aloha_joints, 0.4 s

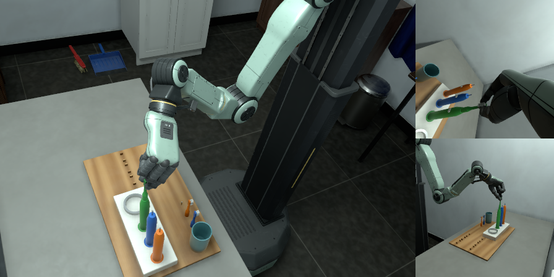R joints -7 18 117 36 -93 -66, 612 195 1110, 47 7 -88, 13 98 15, 0, tips 15 46 148, 23 68 150, 8 54 76, -13 52 68. Torso joints 749. Camera 815 651 1836, -41 -53 -74, -87 47 15
[-0.127, 0.308, 2.044, 0.624, -1.619, -1.160, 0.00, 0.015, 0.046, 0.148, 0.023, 0.068, 0.150, 0.008, 0.054, 0.076, -0.013, 0.052, 0.068, 0.749]

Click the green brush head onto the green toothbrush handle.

[-0.127, 0.320, 2.049, 0.622, -1.640, -1.148, 0.00, 0.014, 0.046, 0.148, 0.022, 0.068, 0.150, 0.008, 0.054, 0.076, -0.013, 0.052, 0.068, 0.749]
